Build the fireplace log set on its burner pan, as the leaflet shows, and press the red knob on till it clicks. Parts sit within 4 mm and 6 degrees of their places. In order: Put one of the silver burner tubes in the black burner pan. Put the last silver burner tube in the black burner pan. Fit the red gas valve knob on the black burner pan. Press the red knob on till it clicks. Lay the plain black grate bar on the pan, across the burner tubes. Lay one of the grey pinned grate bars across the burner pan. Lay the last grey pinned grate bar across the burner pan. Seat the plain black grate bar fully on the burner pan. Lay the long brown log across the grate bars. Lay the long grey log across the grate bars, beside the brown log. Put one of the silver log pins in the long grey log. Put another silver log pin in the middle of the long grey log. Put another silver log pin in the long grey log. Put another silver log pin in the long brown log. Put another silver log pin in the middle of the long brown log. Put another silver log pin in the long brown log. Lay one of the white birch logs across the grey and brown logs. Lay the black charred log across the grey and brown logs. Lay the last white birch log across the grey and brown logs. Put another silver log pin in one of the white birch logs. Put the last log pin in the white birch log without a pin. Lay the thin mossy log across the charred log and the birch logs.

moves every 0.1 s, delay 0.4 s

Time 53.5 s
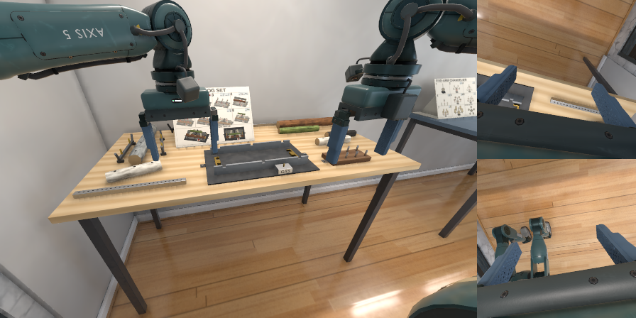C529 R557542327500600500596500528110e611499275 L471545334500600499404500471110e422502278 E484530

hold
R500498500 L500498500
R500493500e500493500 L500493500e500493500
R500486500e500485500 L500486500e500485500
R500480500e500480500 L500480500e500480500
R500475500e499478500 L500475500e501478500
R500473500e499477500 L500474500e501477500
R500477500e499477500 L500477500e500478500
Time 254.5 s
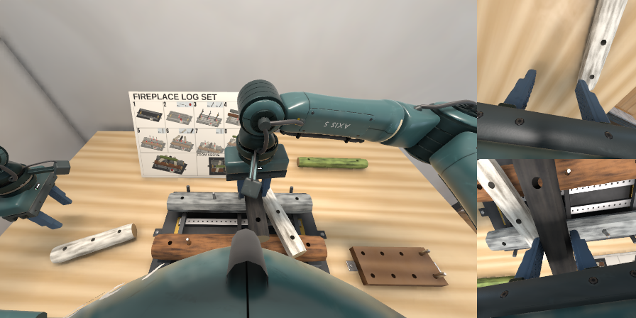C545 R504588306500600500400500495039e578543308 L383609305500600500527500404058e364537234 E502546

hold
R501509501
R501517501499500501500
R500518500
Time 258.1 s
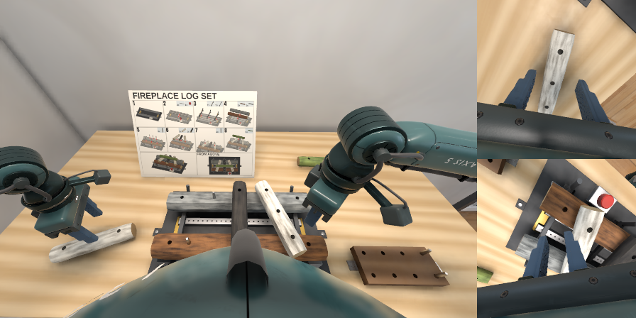C545 R542592294495600496433493426024e615545283 L410608296500600500535500406058e364537239 E502546

R557510484501467504500
R557510484501467504500
R557510484501467504500
R557510485502467505500e493485451
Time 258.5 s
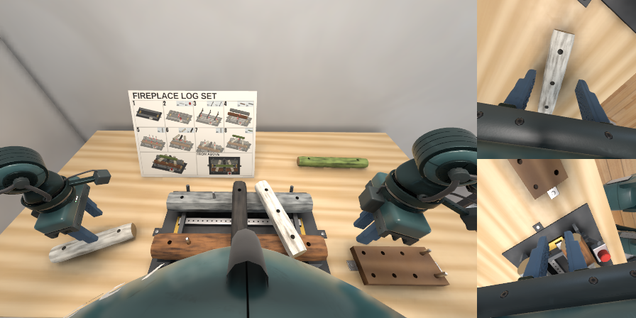C545 R567596287492599493475491404024e631542252 L410608296500600500535500406058e364537239 E502546

R556511485502467505500e492490460
R555514485503468505500
R551517486502470504500
R539518490502478503500
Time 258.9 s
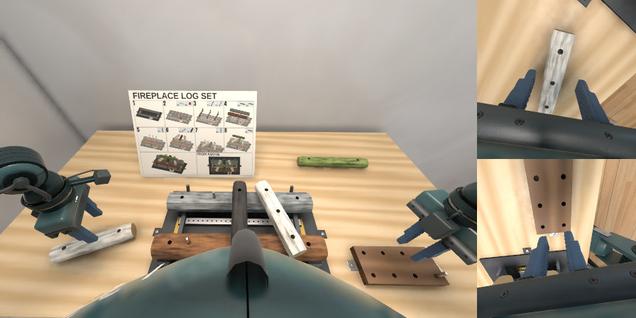C545 R591600280490599490523493403024e633533223 L410608296500600500535500406058e364537239 E502546

R524517494501486501500
R511510497500493500500
hold
hold
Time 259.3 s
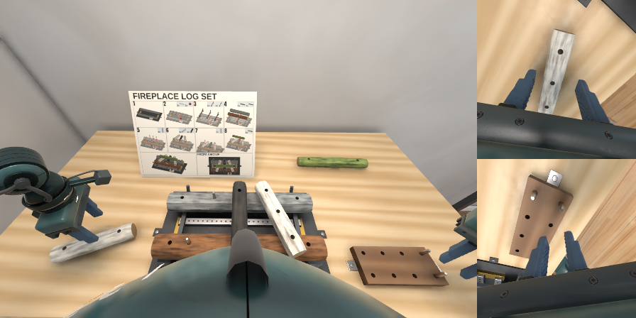C545 R614607274487598489562499422024e630529210 L410609296500600500535500406058e364537239 E502546

hold
hold
L495510499
L491519497
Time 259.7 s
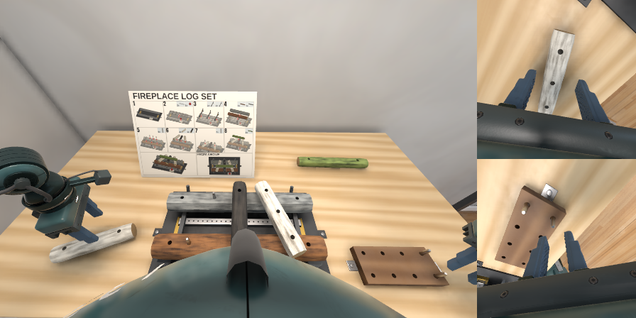C545 R618610273487598488569500428024e630529210 L410609296500600500535500406058e364537239 E502546

L489525496
L490526496
L493526497
L496524499
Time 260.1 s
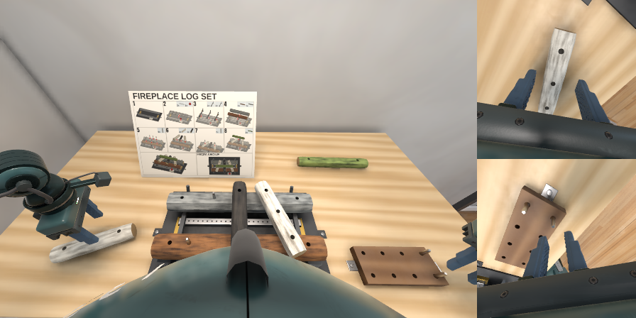C545 R618610273487598488569500428024e630529210 L409611296500600500535500406058e364537239 E502546

L499521500
L500517500
L500510500
hold
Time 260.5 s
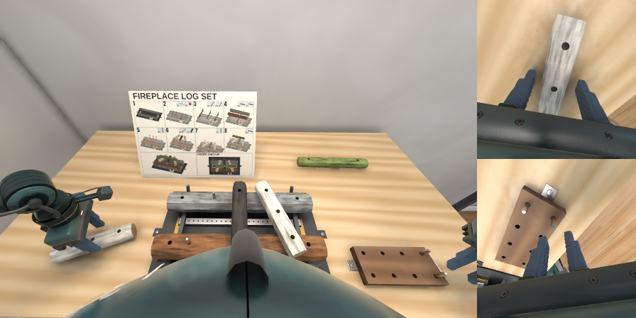C545 R618610273487598488569500428024e630529210 L405622295500600500535500406058e364537239 E502546

hold
L500500500500500500460
L500500500500500500460
L500500500500500500460
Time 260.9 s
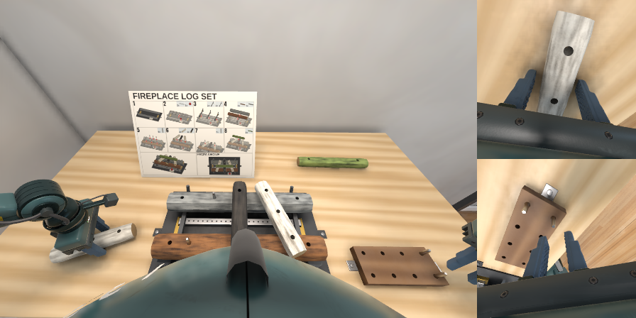C545 R618610273487598488569500428024e630529210 L405628295500600500535500406058e364539242 E502546

L500500500500500500460
L500500500500500500490
L500500500500500500490
L500500500500500500490
hold
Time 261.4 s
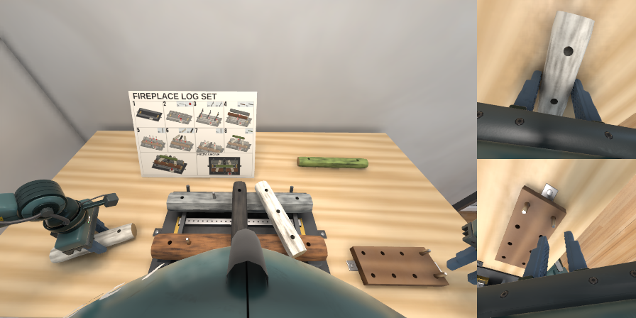C545 R618610273487598488569500428024e630529210 L405628295500600500535500406042e364539242 E502546

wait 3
L500487500
L501472500
L505460500500498500500e500496487
L511455501500496500500e500498492
L521456503500493500500e500501504
L531459505500490500500
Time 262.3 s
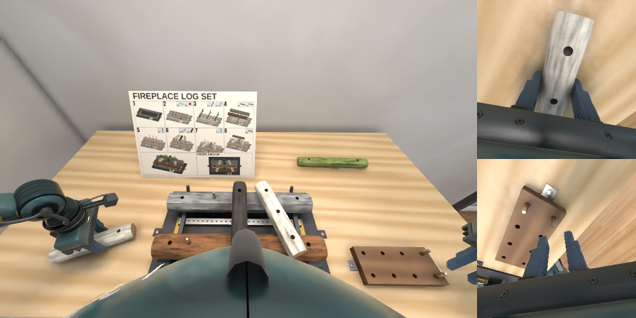C545 R618610273487598488569500428024e630529210 L405626295500600500535500406041e364538241 E502546

L540467506499487499500
L547473506499485499500e504504546
L551480507500483500500e510501556
L554484508500482500500e517499563
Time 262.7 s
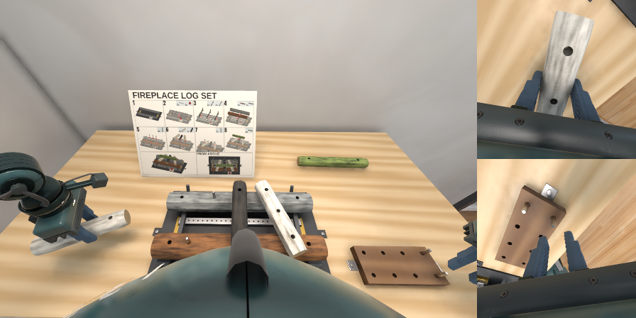C545 R618610273487598488569500428024e630529210 L410608295500600500541500409041e364536238 E502546

L556488508500481499500
L557489508500480499500
L557490507500480499500
L557491508500481499500e544496557
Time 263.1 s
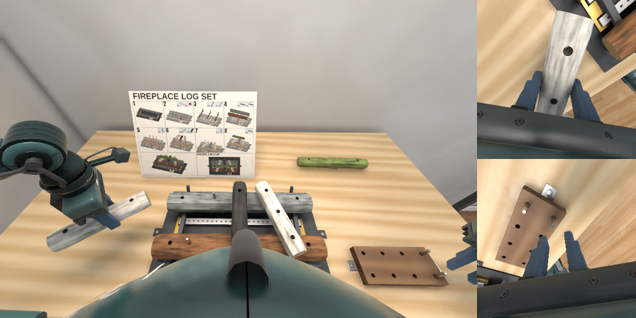C545 R618611273487598488569500428024e630529210 L429597298500600500559500420041e367539256 E502546

L556494508499481499500
L553498507499482499500
L540503505500486499500
L525508503501491499500
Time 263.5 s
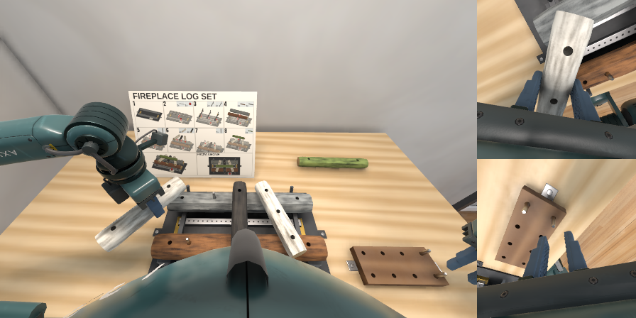C545 R618610273487598488569500428024e630529210 L453592301500600500580500440041e380539284 E502546

L511507502
hold
hold
L500499500
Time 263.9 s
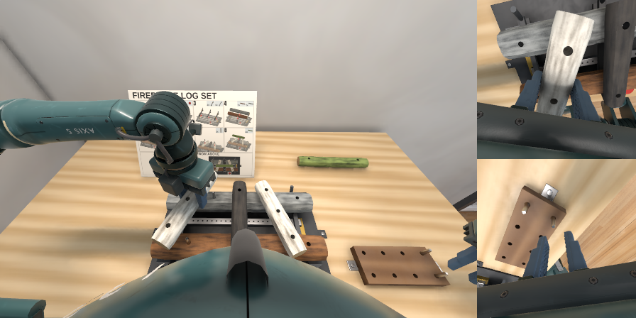C545 R618610273487598488569500428024e630529209 L474590304501600499592499461041e399538302 E502546

L500501500
L500508500499500501500
L500516500498499502500
L500517500
L500513500
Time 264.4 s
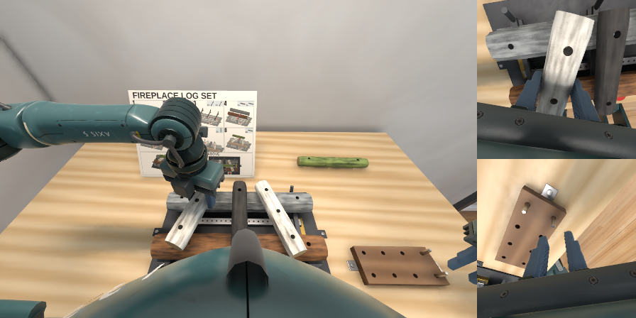C545 R618610273487598488569500428024e630529210 L477592305502600500593498464041e401539303 E502546

L500506500
hold
L500500500
hold
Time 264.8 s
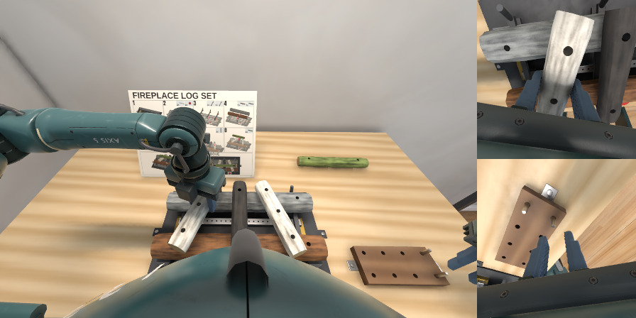C545 R618610273487598488569500428024e630529210 L477597305500600498594499465041e402542304 E502546

hold
L500504500
L501509500
L501511500
L500509500
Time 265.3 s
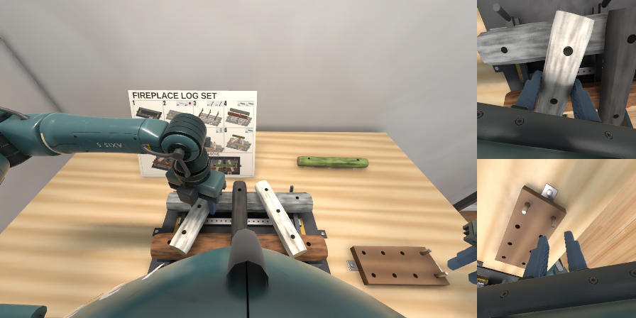C545 R618610273487598488569500428024e630529210 L477599305500600498594499465041e402543304 E502546

L500505500
hold
hold
L500501500500501500512
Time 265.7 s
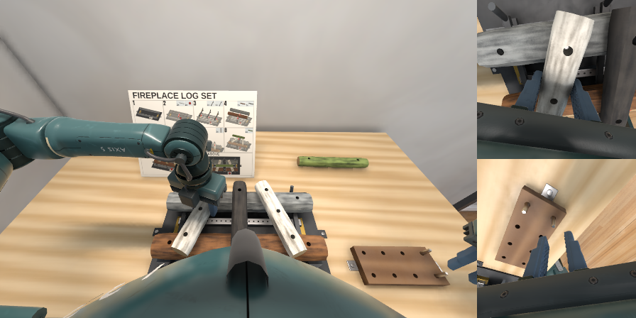C545 R618610273487598488569500428024e630529210 L478602305500600498594499465041e402544304 E502546

hold
L500501500500500500500
hold
R500507501 L500492500
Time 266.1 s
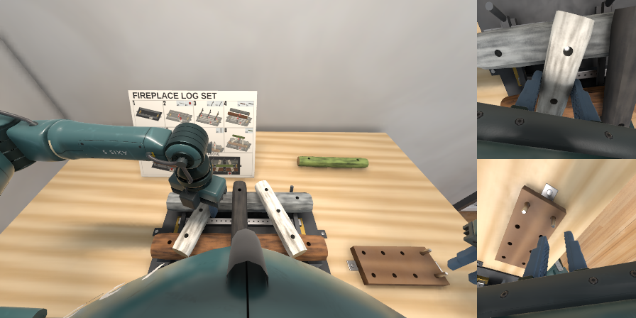C545 R618610273487598488569500428024e630529210 L477604305500600499594500465041e402545304 E502546

R500520503501499500500 L500477500
R500528503501498500500 L491469504500500500487
R500527502 L475472512e478482486
R499519500500500500476 L460482520e465485476
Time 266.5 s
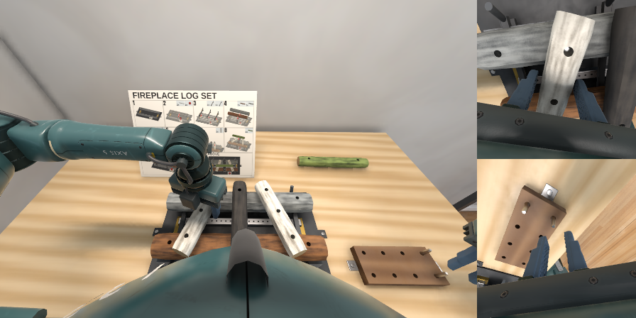C545 R618610273487598488569500428024e630529210 L478604305500600499594500465053e403545304 E502546

R499509500 L450493525500501500500e462495469
L445501527e463499466
L443505528
L444508528
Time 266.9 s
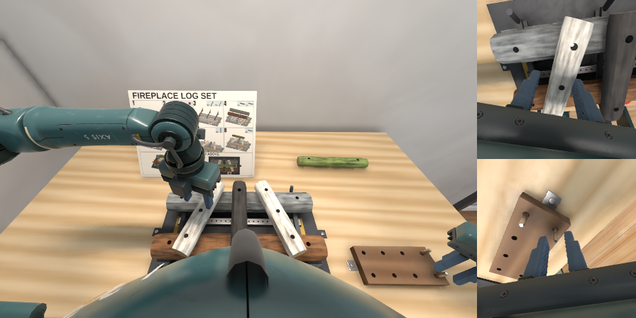C545 R618620274487598488570500429024e631530214 L473594307500600499594500465043e398540301 E502546

L445511527501501501500
R500492500 L453514523
R500479500 L468517516
R492468502 L483514509
